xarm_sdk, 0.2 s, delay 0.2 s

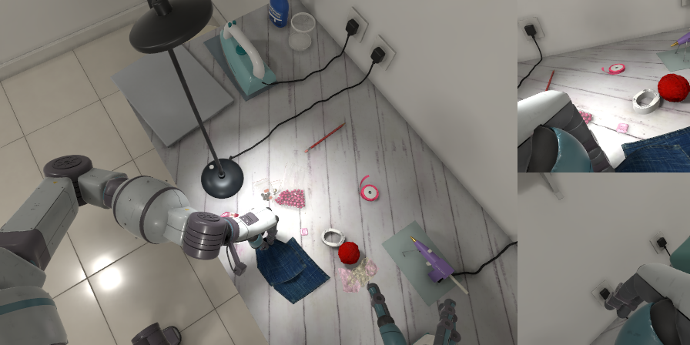R 731 -131 281, 67 64 -38, 70 -72 4, 119, tips 21 -14 152, 30 130 154, 6 130 155. L 588 143 50, 8 -31 -95, -97 -26 0, 0, tips 22 -44 155, 26 -62 155, 9 -55 79. Camera 469 33 986, 20 29 -94, 84 -54 2
right.set_servo_cartesian([730.5, -131.2, 281.4, 174.5, -67.5, 49.4])
right.set_gripper_position(850)
right.move_thumb(21.3, -13.5, 151.9)
right.move_index(29.9, 129.6, 153.6)
right.move_middle(5.7, 130.2, 154.5)
left.set_servo_cartesian([588.3, 142.8, 49.8, 180.0, -18.5, -75.2])
left.set_gripper_position(0)
left.move_thumb(22.3, -43.6, 155.0)
left.move_index(26.1, -62.3, 154.5)
left.move_middle(8.7, -54.8, 79.2)

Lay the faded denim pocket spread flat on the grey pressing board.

right.set_servo_cartesian([730.1, -131.1, 281.4, 174.4, -67.4, 49.4])
left.set_servo_cartesian([584.2, 155.0, 75.7, 180.7, -23.9, -75.8])
left.move_thumb(23.0, -69.5, 146.4)
left.move_index(28.8, -42.9, 146.2)
left.move_middle(8.7, -56.1, 77.8)
